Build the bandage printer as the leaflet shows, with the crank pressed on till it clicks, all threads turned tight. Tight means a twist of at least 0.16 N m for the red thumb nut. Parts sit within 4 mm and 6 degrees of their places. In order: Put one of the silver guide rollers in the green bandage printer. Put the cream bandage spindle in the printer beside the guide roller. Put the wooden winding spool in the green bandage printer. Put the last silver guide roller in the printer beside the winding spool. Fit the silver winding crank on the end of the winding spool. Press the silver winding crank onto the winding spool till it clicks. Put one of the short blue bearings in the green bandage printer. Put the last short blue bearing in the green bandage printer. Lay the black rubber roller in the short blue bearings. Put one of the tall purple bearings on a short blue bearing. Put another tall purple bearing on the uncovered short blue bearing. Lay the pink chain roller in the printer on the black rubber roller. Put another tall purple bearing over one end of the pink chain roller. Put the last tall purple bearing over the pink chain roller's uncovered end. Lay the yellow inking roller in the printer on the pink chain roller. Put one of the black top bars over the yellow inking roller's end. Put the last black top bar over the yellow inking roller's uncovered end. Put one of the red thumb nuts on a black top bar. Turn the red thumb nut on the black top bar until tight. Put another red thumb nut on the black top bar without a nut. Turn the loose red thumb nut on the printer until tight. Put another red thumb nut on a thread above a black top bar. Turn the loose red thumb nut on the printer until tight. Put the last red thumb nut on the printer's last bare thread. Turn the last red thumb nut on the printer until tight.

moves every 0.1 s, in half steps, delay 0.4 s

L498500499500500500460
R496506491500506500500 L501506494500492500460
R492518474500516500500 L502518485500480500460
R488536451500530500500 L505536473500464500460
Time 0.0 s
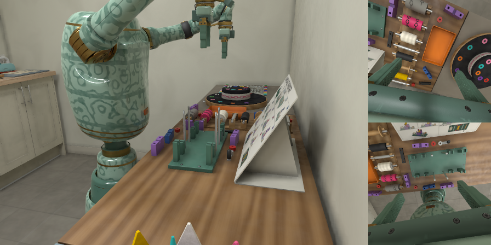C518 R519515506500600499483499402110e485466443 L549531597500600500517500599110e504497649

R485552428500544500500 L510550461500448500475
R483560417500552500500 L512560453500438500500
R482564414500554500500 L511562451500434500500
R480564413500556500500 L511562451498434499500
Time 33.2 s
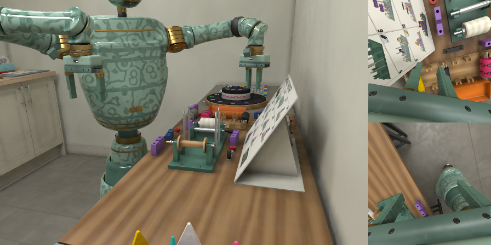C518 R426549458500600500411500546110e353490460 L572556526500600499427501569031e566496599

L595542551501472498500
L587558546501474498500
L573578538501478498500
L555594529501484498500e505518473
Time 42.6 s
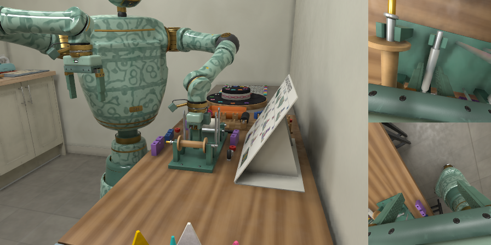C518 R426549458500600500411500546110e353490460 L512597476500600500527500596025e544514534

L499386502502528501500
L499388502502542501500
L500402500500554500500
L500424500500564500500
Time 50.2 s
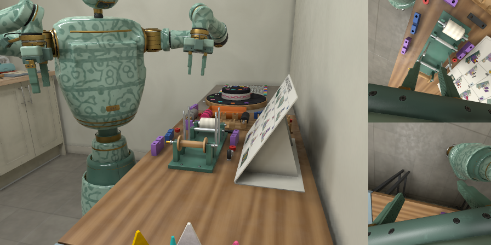C518 R389541465500600500478500598110e319504469 L513540514488597479599511494038e541507592

L572552448480522497500
L558576456483516497500
L541592464488512497500
L528600473490508496500
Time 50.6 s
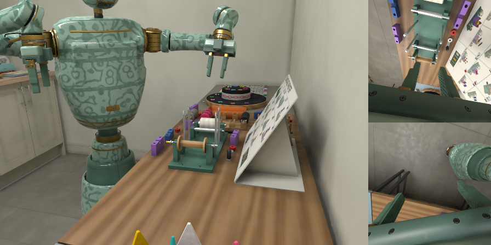C518 R389541465500600500478500598110e319503469 L531541499479591465593507463038e540513587

L517606480493506496500
L511608486495504497500
L506608490
L502606489
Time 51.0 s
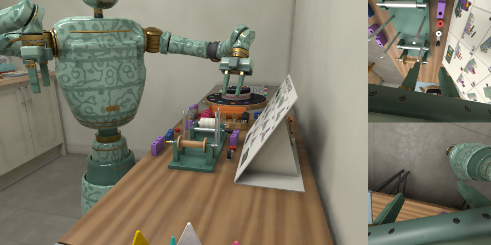C518 R389541465500600500478500598110e319504469 L542558490475588459587502452038e538523582

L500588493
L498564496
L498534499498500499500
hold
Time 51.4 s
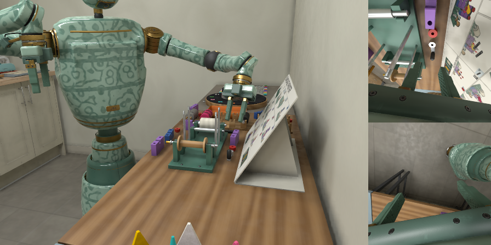C518 R389541465500600500478500598110e319503469 L544581487475587458586500449038e535533579

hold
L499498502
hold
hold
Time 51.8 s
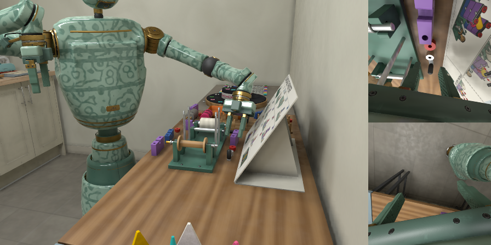C518 R389541465500600500478500598110e319504469 L544593486475587457586499449038e532540577

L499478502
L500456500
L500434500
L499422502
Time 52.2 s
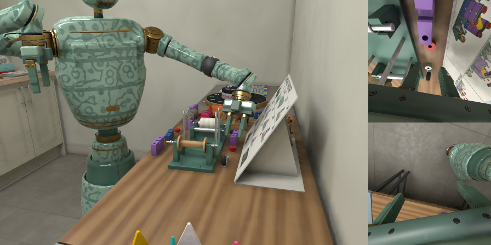C518 R389541465500600500478500598110e319503469 L544592486476587457586499449038e532540577

L499416502
L500416500
L500416500
L500418500
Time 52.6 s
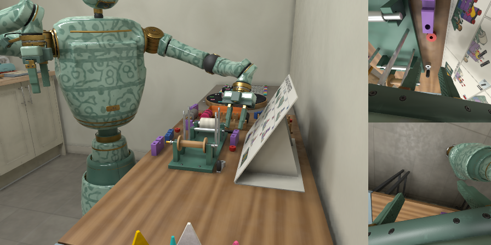C518 R389541465500600500478500598110e319504469 L544584486476587457586499449038e533537578

L499430502
L499446502
L500470500
L500490500
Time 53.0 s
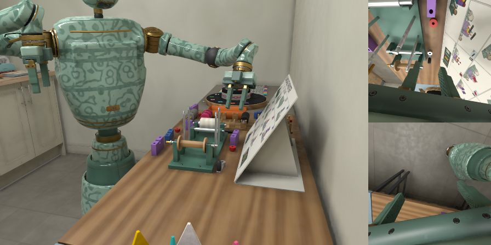C518 R389541465500600500478500598110e319504469 L544564486476587457586499449038e536529578

hold
hold
hold
B502500500
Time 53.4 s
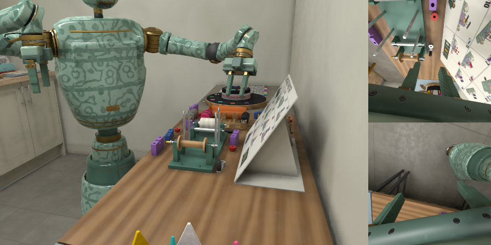C518 R389541465500600500478500598110e319503469 L544555486476587457586499449038e537524577

B506499500
B510498500
B514498500
B518498500
B520497501
B522497501
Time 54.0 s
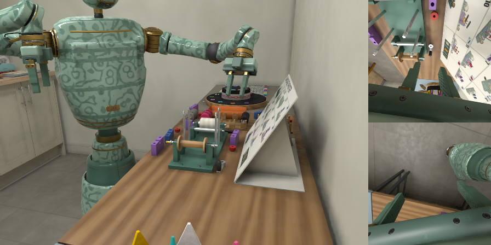C518 R389541464500600500478500598110e319503468 L544555485476587457586499449038e537524576

B524496500
B526496500
B526496501
B525497501
